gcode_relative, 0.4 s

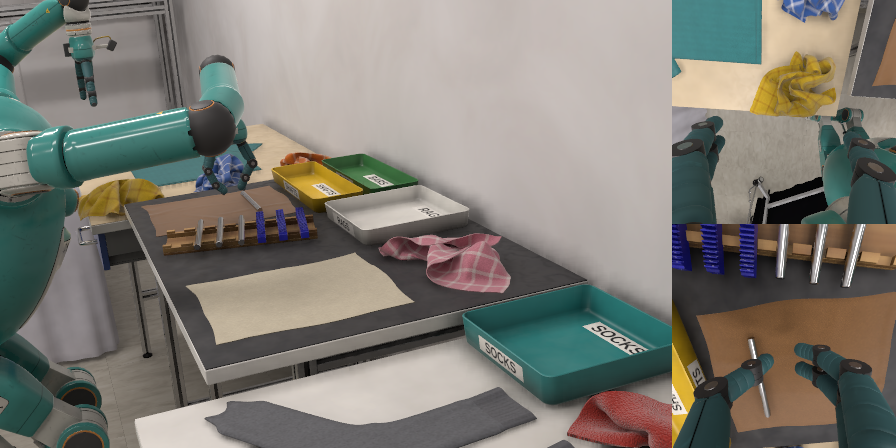R 488 -75 68, 1 0 -100, -99 11 -1, 22, tips 0 -20 145, 12 19 146, -12 19 146. L 267 381 230, 0 0 -100, 0 -100 0, 126, tips 0 75 145, 12 -74 147, -12 -74 147. Base. Camera 115 -1749 498, 32 90 -30, 93 -36 -8

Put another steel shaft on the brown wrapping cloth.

T1 G91 G1 X-47.3 Y-62.2 Z2.6 A-0.1 B0.1 C-3.0 S22.3
